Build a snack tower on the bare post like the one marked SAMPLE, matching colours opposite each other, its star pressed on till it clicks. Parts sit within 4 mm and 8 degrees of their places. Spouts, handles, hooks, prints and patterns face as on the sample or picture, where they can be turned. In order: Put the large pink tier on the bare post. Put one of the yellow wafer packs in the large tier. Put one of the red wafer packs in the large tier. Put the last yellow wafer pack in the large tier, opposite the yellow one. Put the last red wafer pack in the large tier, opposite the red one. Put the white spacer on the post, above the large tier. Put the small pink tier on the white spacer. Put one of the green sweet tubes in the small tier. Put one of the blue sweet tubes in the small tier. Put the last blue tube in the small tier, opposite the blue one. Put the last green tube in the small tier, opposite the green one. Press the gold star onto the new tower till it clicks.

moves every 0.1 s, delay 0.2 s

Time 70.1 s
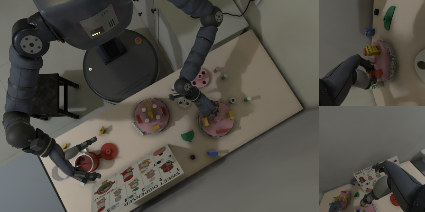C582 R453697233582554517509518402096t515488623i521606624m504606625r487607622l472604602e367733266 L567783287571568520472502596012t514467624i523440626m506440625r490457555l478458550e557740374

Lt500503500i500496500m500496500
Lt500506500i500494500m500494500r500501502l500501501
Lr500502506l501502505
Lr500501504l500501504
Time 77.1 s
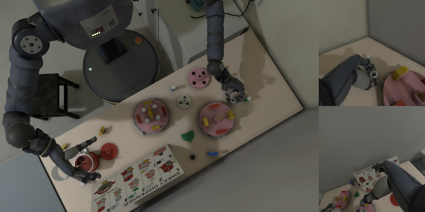C582 R453697233582554517509518402096t515488623i521606624m504606625r487607622l472604602e367733266 L592792296506581441400500491021t515471625i524436627m506436626r490460566l479461560e559740401

Lt501483493i498509496m500504496l500500497
L500500500t501484495r500500497
L500490500m500506498r500500497l501499497
L500479500r500500497
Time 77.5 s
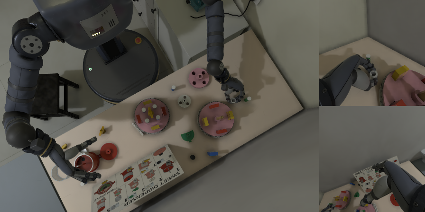C582 R453697233582554517509518402096t515488623i521606624m504606625r487607622l472604602e367733266 L592792296506581441400500491019t515470624i524436625m506435624r490460563l479461557e559740401

L501475500r500500497l501499498
L501479500r500500497l500500498
L500489500
Lr500499497l500500498
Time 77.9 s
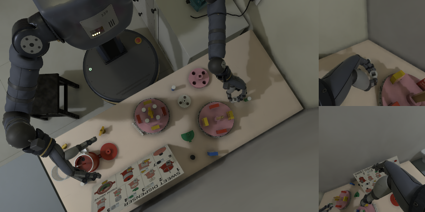C582 R453697233582554517509518402096t515488623i521606624m504606625r487607622l472604602e367733266 L592783296506581441400500490019t515470624i524436625m507435624r490460560l479460554e561737402

L500499500
hold
Lr499499499l500499499
hold
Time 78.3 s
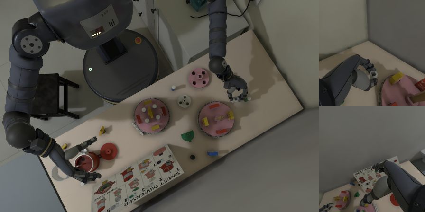C582 R453697233582554517509518402096t515488623i521606624m504606625r487607622l472604602e367733266 L592782296505581441400500491019t515470624i524436625m507435624r490459557l479460552e561737402

L499493499500499500500
L497479497500498500500r500498499l500499499
L493466492500497500500e506493490
L487459487500495500500e506494481
L482457481501494500500
